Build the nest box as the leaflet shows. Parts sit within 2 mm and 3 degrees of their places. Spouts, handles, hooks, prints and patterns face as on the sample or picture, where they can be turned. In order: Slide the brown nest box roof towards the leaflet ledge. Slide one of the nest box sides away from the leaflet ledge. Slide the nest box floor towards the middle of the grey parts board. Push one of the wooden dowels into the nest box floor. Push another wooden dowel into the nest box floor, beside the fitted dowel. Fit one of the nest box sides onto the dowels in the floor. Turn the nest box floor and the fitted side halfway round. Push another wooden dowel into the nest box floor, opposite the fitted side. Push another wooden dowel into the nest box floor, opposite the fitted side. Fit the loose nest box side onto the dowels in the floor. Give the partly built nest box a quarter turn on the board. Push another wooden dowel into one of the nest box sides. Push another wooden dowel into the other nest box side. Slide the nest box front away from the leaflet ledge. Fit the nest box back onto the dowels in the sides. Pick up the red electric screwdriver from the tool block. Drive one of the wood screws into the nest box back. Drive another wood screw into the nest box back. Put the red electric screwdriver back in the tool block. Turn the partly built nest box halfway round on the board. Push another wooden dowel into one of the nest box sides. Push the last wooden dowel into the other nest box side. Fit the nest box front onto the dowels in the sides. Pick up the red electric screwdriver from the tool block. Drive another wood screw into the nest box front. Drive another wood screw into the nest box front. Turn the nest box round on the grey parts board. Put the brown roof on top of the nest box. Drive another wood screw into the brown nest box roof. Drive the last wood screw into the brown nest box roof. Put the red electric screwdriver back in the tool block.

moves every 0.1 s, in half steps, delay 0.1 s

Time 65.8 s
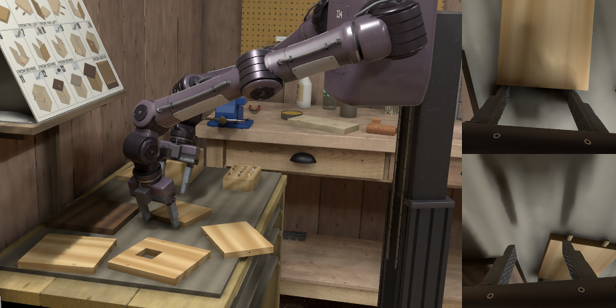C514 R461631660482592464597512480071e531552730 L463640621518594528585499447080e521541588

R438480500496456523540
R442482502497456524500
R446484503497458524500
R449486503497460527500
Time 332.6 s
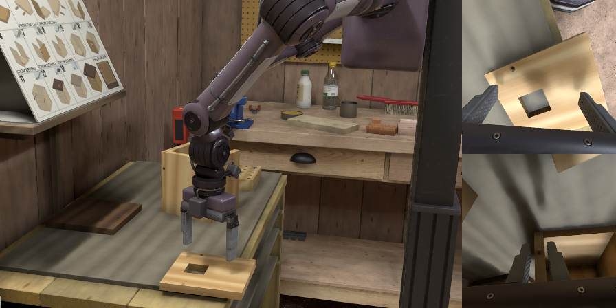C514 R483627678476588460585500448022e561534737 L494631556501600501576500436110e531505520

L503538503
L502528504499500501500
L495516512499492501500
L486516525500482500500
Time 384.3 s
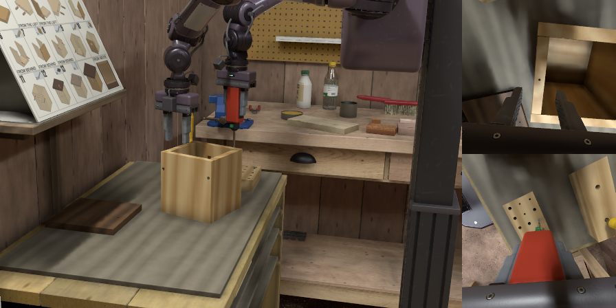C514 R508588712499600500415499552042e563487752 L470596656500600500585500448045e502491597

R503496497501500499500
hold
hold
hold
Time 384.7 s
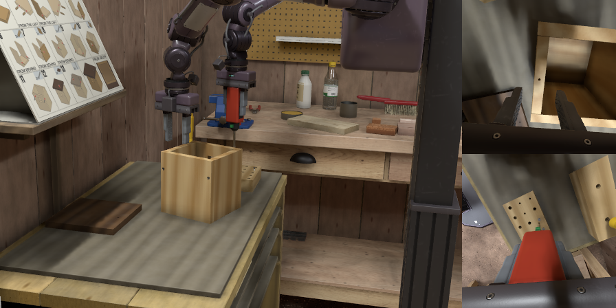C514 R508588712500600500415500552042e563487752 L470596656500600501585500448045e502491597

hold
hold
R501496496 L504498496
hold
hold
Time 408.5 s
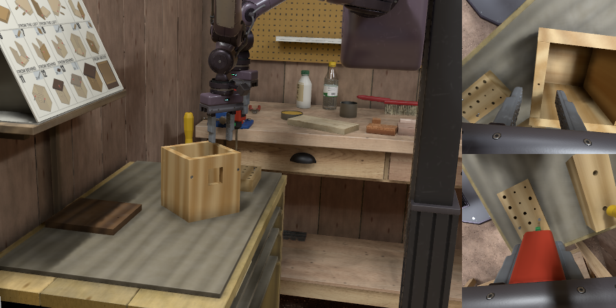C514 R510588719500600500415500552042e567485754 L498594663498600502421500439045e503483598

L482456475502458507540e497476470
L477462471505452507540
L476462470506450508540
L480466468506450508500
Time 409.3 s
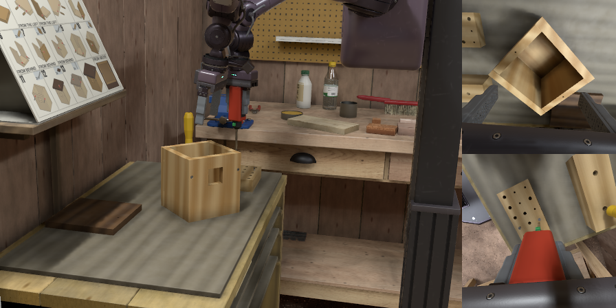C514 R510588719500600500415500552042e567485754 L488579651486599505477501403110e501478583

L481484459510452504500
L479488457510450504500e503500457
L481492456510450504500e505500459
L481494456513452504500
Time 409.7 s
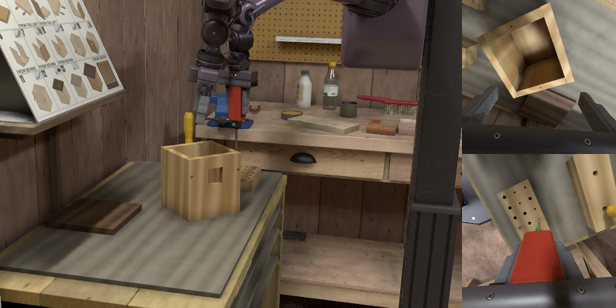C514 R510588719500600500415500552042e567485754 L483576641480598506520510402110e502478570

L479498457513452504500
L479502457511450502500
L479506457513450501500
L478510459513452501500
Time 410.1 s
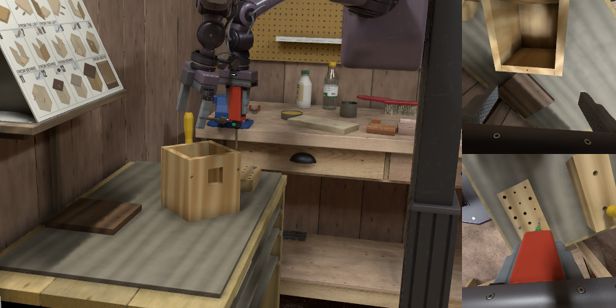C514 R510588719500600500415500552042e567485754 L478577632476597507554519418110e504481559

L477514460513452501500
L478518462513452501500e507516471
L478520464514452502500e507516474
L477522469514452502500
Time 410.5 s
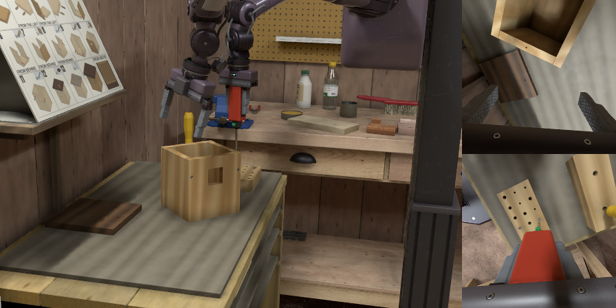C514 R510588719500600500415500552042e567485754 L473580625473596507577526442110e505484554

L477526471514452499500
L473528476514452499500
L473530479514452499500
L472532480516452501500
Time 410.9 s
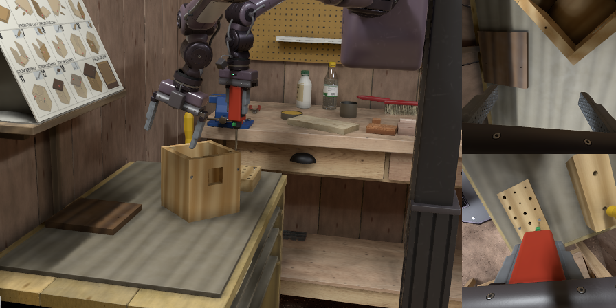C514 R510588719500600500415500552042e567485754 L467586619471595507592530477110e507489549

L472534486516452501500
L471536490516452501500e493522510
L470536495516452501500
L467536497515452498500
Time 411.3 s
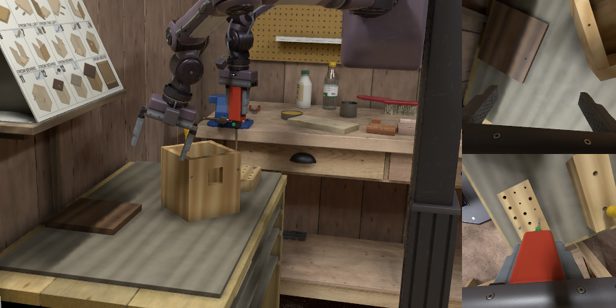C514 R510588719500600500415499552042e567485754 L460594617468594507594531516110e507495548

L467540500515452498500
L463540505516452501500
L464540508516452501500
L461538511517454499500
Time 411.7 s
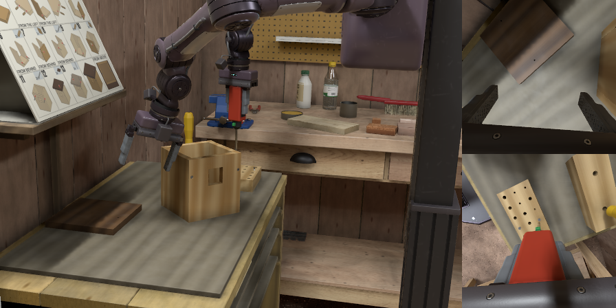C514 R510588719500600500415500552042e567485754 L451604618466594506579525557110e505504554

L460538512518454500500
L458536514518452500500
L457536515518452498500e494536551
L453534517520454499500e495534557
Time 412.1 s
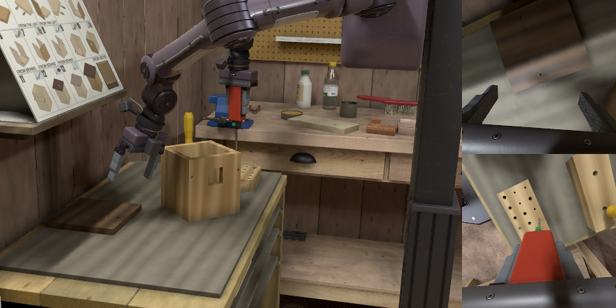C514 R510588719500600500415499552042e567485754 L442612620465594506557516581110e504511559

L450532517518454500500
L457534515517458499500
L465536512514466499500
L476534506510476501500
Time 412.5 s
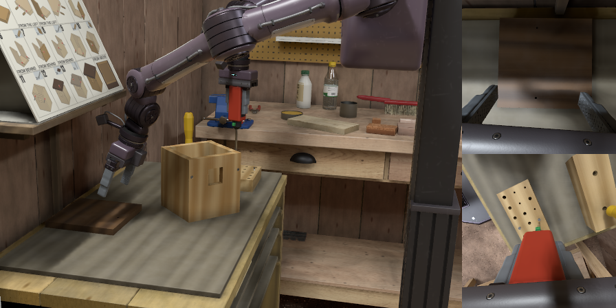C514 R510588719500600500415500552042e567485754 L431621624465593507527503596110e504519571

L490526502507488501500
L500516500
hold
hold
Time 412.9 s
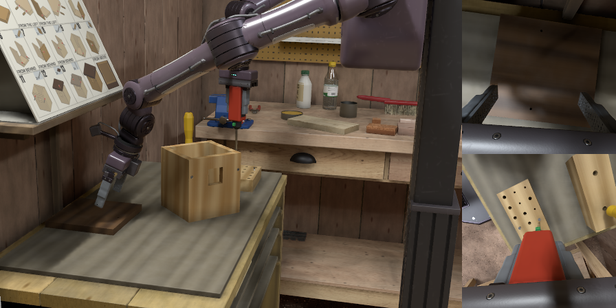C514 R510588719500600500415500552042e567485754 L429626625464593508519499598110e506524578

L503498497
hold
hold
L503508500
L503520503
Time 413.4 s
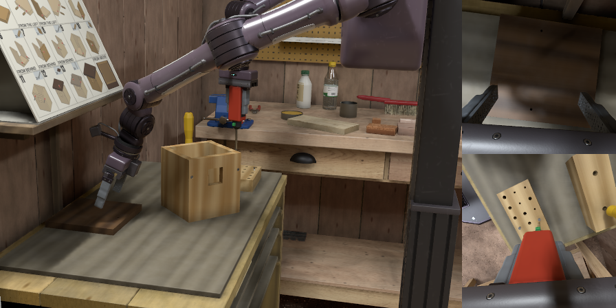C514 R510588719500600500415500552042e567485754 L428626625464593508519499598110e506524578

L502534504
L502542504499500501500
L504540501
L507530498
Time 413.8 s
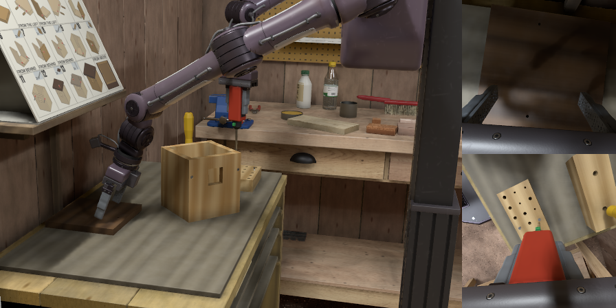C514 R510588719500600500415500552042e567485754 L428635627464593508519499598110e508529587

L516516488500500497500
L533518476498502493500
L549518455496504486500
L563518436496508480500
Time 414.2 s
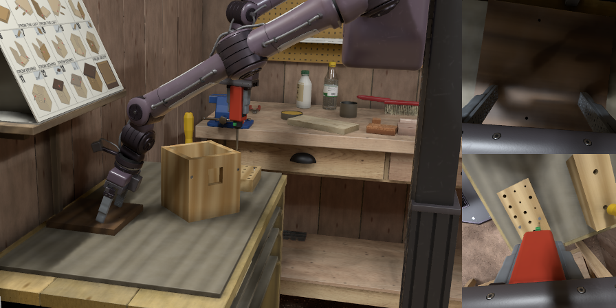C514 R511588719500600500415500552042e567485754 L430636626465593507520500598110e510531591

L565520424495518479500e494488432
L564520423493528481500
L561520420492538479500
L558520418489544479500
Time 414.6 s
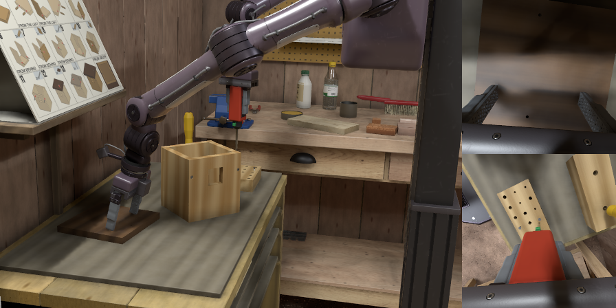C514 R511588719500600500415499552042e566485754 L440637613477597509536500593110e507527573

L555520418488548481500
L555520418485552481500
L557520419483556482500
L557520419484558485500
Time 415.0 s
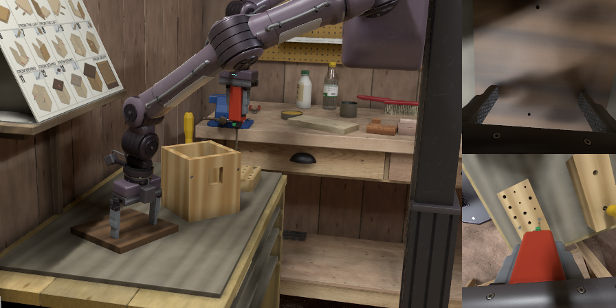C514 R510588719500600500415500552042e566485754 L450637598493599507568500574110e507522564

L557518419484560488500
L554518428485562492500e499482480
L553518432490564496500e501478472
L556518432491564498500e509484460
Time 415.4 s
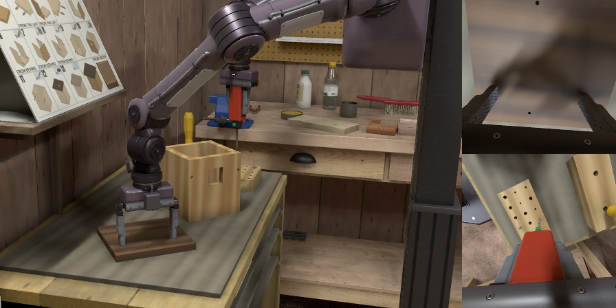C514 R510588719500600500414499552042e566485754 L460637583501600498593500536110e507517558

L559518440493562499500e516490455
L564518453496562499500e522498452
L568518467497564500500e527506452
L571518481497564500500e529508456
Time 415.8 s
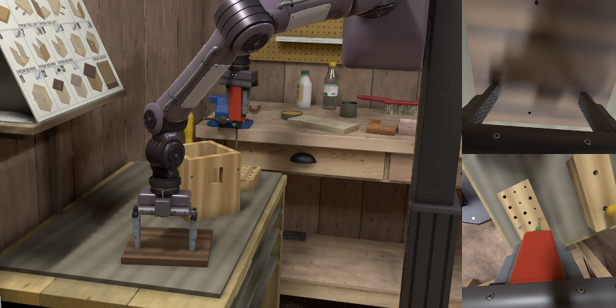C514 R510588719500600500415500552042e567485754 L471637574499600496599500489110e510512546

L570518491496560502500e524510468
L565518499496554502500
L550518504497542503500
L534518507499528501500
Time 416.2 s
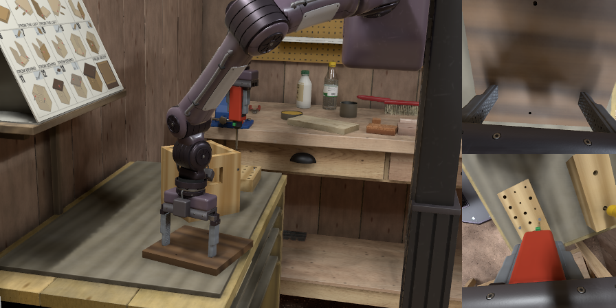C514 R510588719500600500415499552042e566485754 L484637574497600495584500446109e515511537

L524518500499514501500
hold
hold
hold
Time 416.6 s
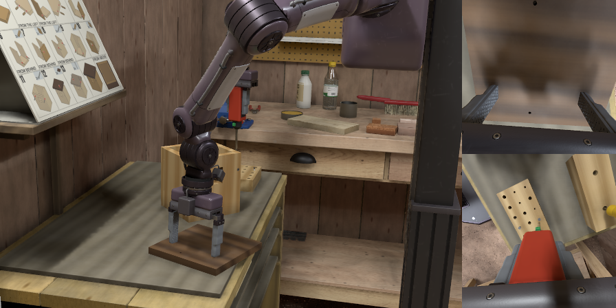C514 R510588719500600500415500552042e566485754 L486637575496600495581500441109e515511537

L517518502500508500500
L522518517500516500500
L530518538500526500500
L539518559501536499500e491524525
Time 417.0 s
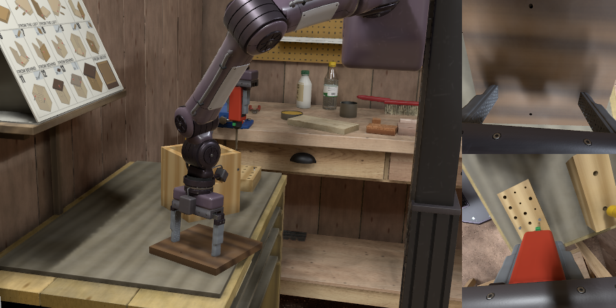C514 R510588719500600500414499552042e566485754 L487637577495600494577500436110e515511538

L539518564500540500500e490528529
L543516563499542501500
L546516557499540501500
L545516549500534503500
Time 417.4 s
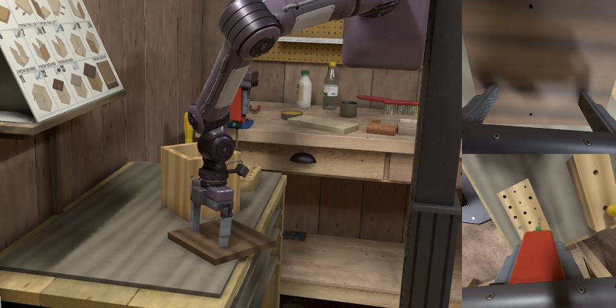C514 R510588719500600500415500552042e566485754 L494637592493600496554500416110e512514543

L539516535500526500500
L531516525500518500500
L517516508
hold
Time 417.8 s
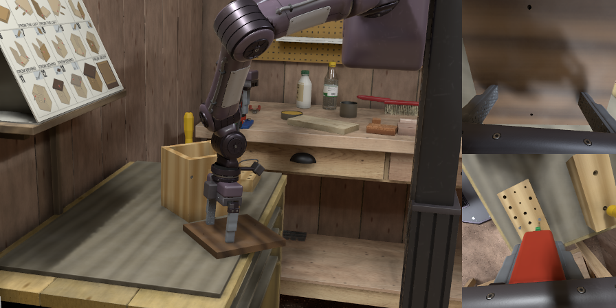C514 R510588719500600500415499552042e566485754 L500637600492600496539500408110e510515548

hold
L507506495
L507492495
L510470492503498500500
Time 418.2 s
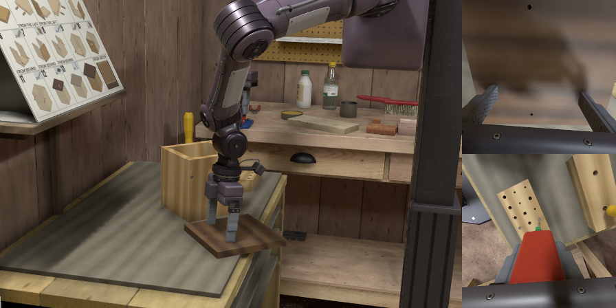C514 R510588719500600500415500552042e566485754 L500637600492600497539500408110e510515548

R504494498500500500500 L511448491505494497460
L520444483511484491460e517464454
L530452476518474486460
L537462468522468482500
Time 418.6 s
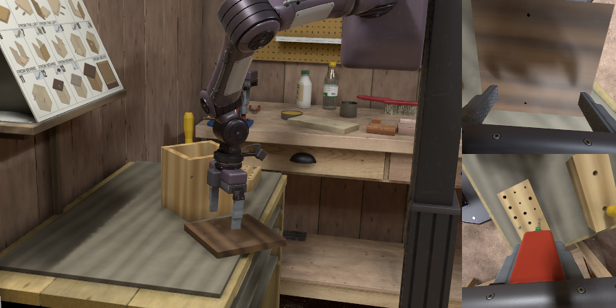C514 R510588719500600500415500552042e567485754 L504626596498600504550505413099e515508536

L539468465523464478460
L539472465523462475462
L541474467523460472500
L542478468521460471500
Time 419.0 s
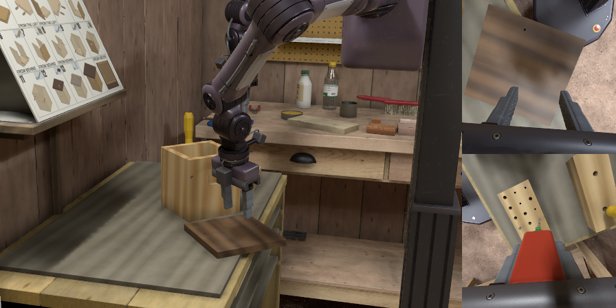C514 R510588719500600500415500552042e567485754 L511620590511597520571507429048e525505524

L544480472521462471500
L544484475520464469500
R503498500 L543488474518464468500
L541494475518464468500
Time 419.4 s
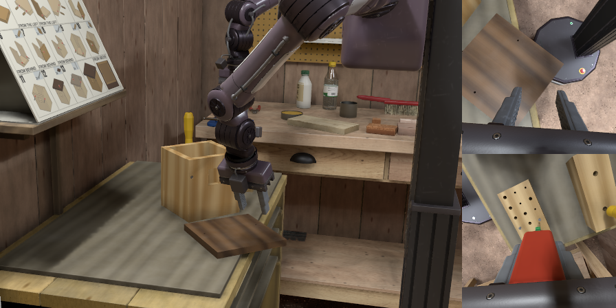C514 R510588719500600500415500552042e567485754 L520616584524589540588497453046e538502515

L541498478521464468500
L541504481519466466500
L539506484519468466500
L533510487521468465500
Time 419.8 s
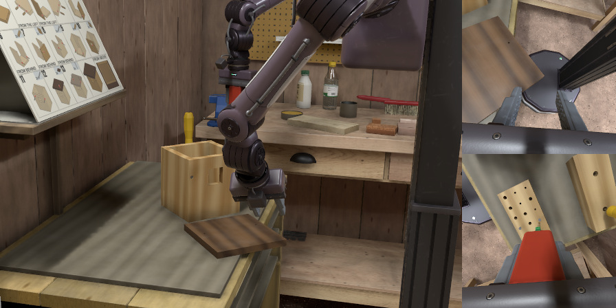C514 R510588718500600500415500552042e566485754 L529616579531574559595479477046e545502512

L530514487522468463500
L526516489521470465500
L521518492519470464500
L515518495519468464500
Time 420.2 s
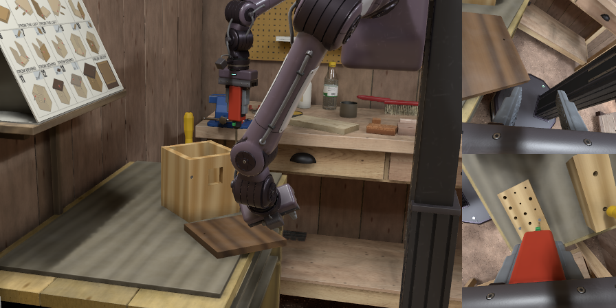C514 R510588719500600500415500552042e566485754 L534620576532554578589455494046e543506513

L511518497516466464500
L508518497516466464500
L506520500516466464500
L503520503514466464500
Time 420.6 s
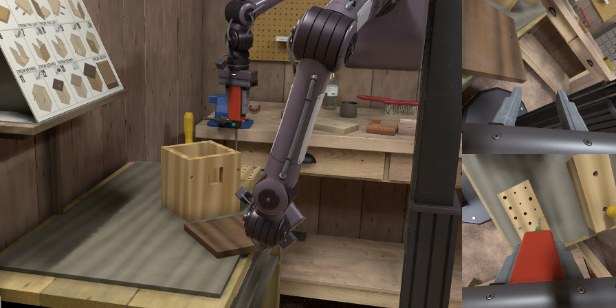C514 R510588719500600500415500552042e566485754 L536624575524535591573432507046e543516515

L500520503514464464500
L497522503514464467500
L500522503514462467500
L497522506517462467500
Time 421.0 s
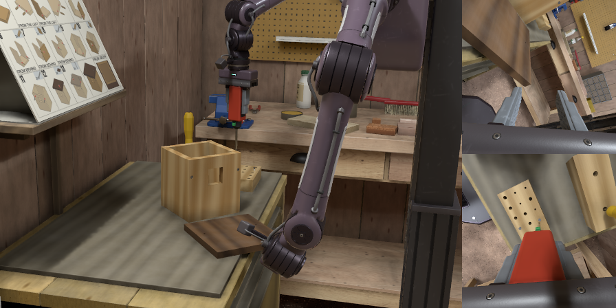C514 R510588719500600500415500552042e566485754 L535629576506520598549414514046e553529517

L496524504518462468500
L495524506517460469500
L493524505518460471500
L493524505520462472500
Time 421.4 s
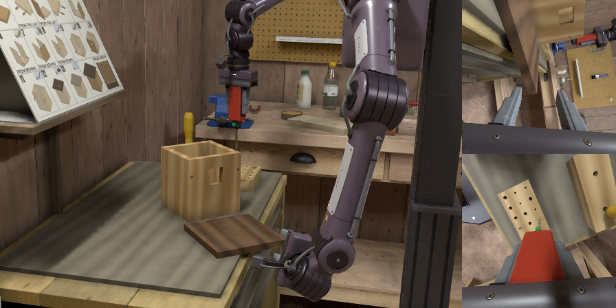C514 R510588719500600500415500552042e566485754 L534634576481509598522403513046e569542522

L493522507521464473500
L489518515519468479500
L487514521513476485500
L486508522507488493500
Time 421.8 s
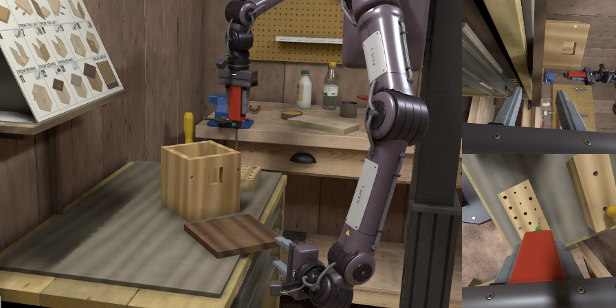C514 R510588719500600500415500552042e566485754 L532639579457500590502400501046e580552532

L490504520503496497500
L495500512
L499498504
hold
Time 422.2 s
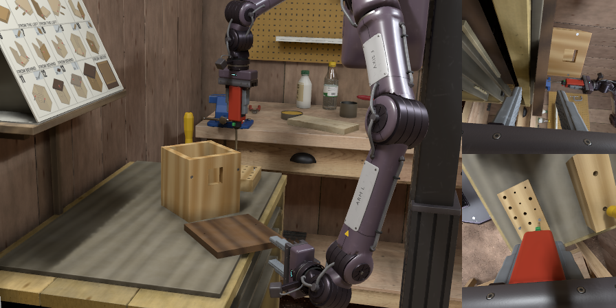C514 R510588719500600500415500552042e566485754 L530640582454499589500400499046e581554535

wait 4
L501500501
hold
L501500501
hold
hold
L497498506
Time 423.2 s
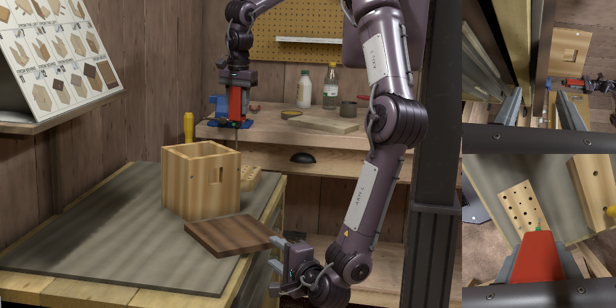C514 R510588719500600500415500552042e566485754 L530640582454499589500400499046e581554535

L494498513
L488496522499498501500
L486496530
L486498530
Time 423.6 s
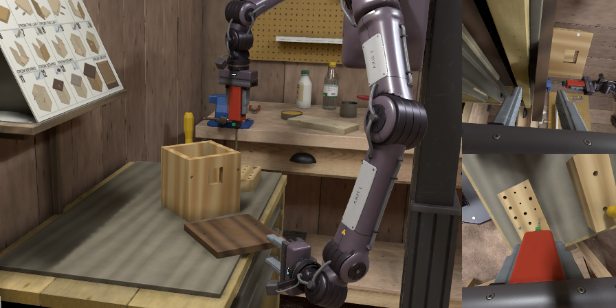C514 R510588719500600500415500552042e566485754 L528639585454499589500400499046e581554535

L486498528
L493498520
L496498513500500500460
L499500504500500500460
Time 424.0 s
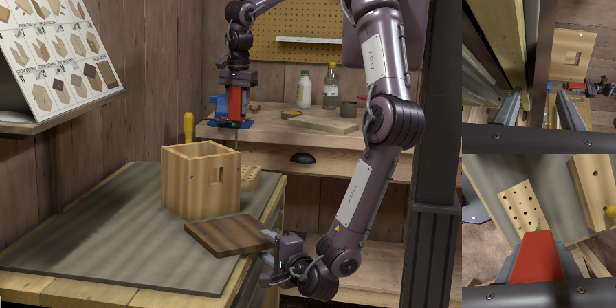C514 R510588719500600500415500552042e566485754 L525639591454499589500400500046e580555535

L500498500500500500460
hold
L501500499500500500460
hold
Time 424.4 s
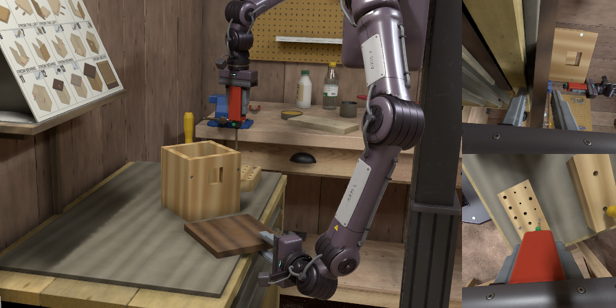C514 R510588719500600500415500552042e566485754 L524639592454500589500400500018e580555535

hold
hold
L501498501
L501490501
L503478500499500501500
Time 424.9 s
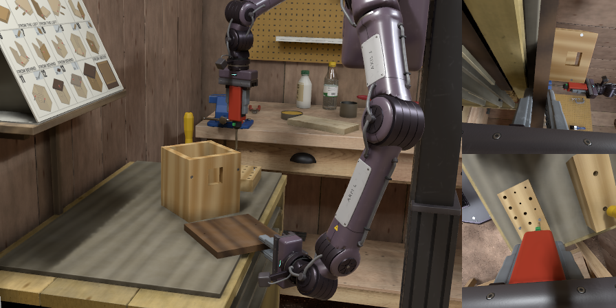C514 R510588719500600500415500552042e566485754 L524639592453500588500400500016e580555535

L501460499497500506500
L501448499495500512500
L499444499487500521500e499460459
L496444499480498531500e491458459
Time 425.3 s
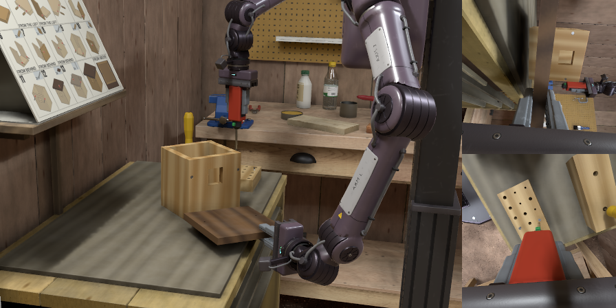C514 R510588719500600500415500552042e566485754 L524631592453503588504400505016e582548528

L496446499475498540500e489456461
L496448499471500544500
L491448498470500546500
L491450498470498546500
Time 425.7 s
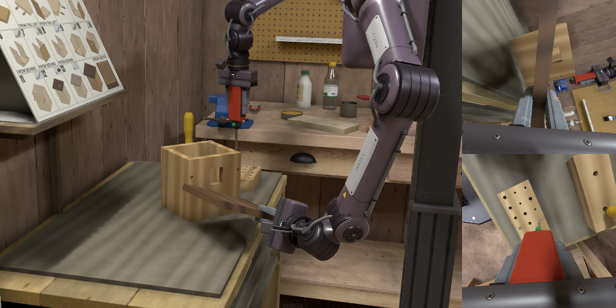C514 R510588719500600500415500552042e566485754 L522618591450509586536411529016e579535517

L491454498470500546500
L490454496471500547500
L486454495473500548500
L484456497476500548500
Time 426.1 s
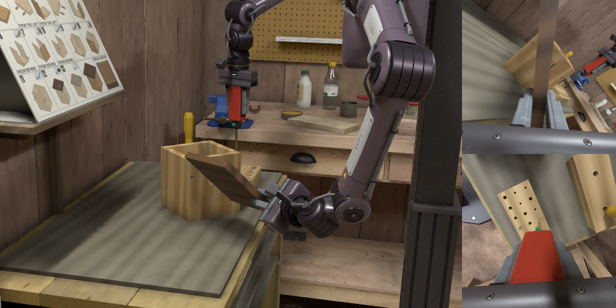C514 R510588719500600500415500552042e566485754 L520610591447511584559434546016e576528513

L483460495477498549500
L483462495477496549500
L480462495479496551500
L479462497481496551500
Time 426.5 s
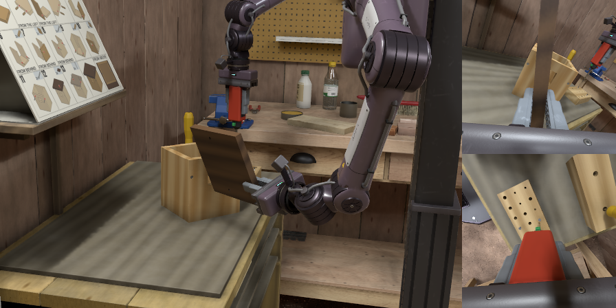C514 R510588719500600500415500552042e566485754 L514601589442506581577474558016e572523511

L479462497483496552500
L479462500484494553500
L479462503484490553500
L479462505486490552500
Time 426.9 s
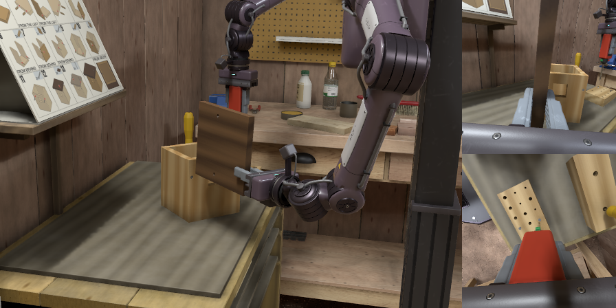C514 R510588719500600500415500552042e566485754 L510594589439495579578508561016e573525511

L481462510486490552500
L481462515484488550500
L483464522481486548500
L482466529478486548500
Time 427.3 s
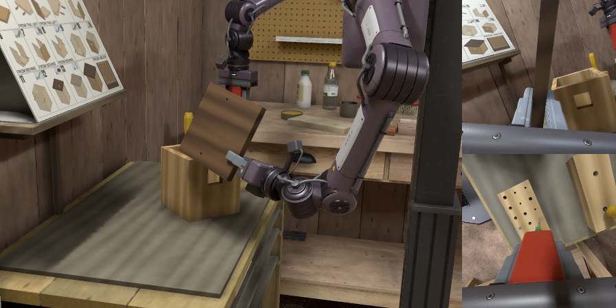C514 R510588719500600500415500552042e566485754 L505586592437481575563545564016e573529513

L479470538475488545500
L477476544473490543500
L474486550467492540500
L473494554462494536500
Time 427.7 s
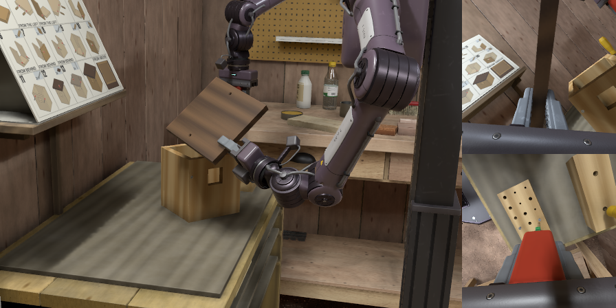C514 R510588719500600500415500552042e566485754 L499581602438477575534578552016e569532515

L470502557459498533500
L466510558458500532500
L463516559459502530500
L465520557460504529500
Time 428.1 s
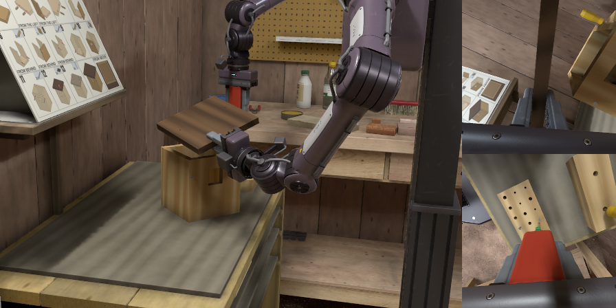C514 R510588719500600500415500552042e566485754 L492583613441488580515595526016e563532516

L469524553466506523500
L474524544475506515500
L485520529486502509500
L492512515
